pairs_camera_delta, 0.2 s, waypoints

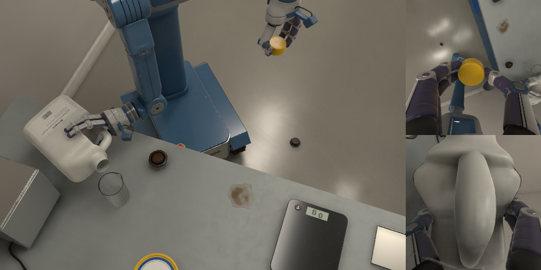R -345 19 1166, -84 51 -20, -12 -53 -84, 112, tips 0 -73 142, 12 57 148, -12 55 148. L 177 -217 1006, 0 56 83, -73 56 -38, 37, tips 0 25 145, 12 -28 146, -12 -30 146. Camera 2036, -5 -50 -87

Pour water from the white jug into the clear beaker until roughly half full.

R: position x=-3 y=-2 z=-2 rotation rx=+2.3 ry=-2.5 rz=+1.4 grip=-15 thumb thumb_x=+0 thumb_y=+50 thumb_z=+3 index index_x=+0 index_y=-29 index_z=+0 middle middle_x=+0 middle_y=-30 middle_z=-3 | L: position x=+1 y=-3 z=+0 rotation rx=-0.1 ry=+0.0 rz=+0.0 grip=-15 thumb thumb_x=+0 thumb_y=-32 thumb_z=-14 index index_x=+0 index_y=+30 index_z=-12 middle middle_x=+0 middle_y=+26 middle_z=-8
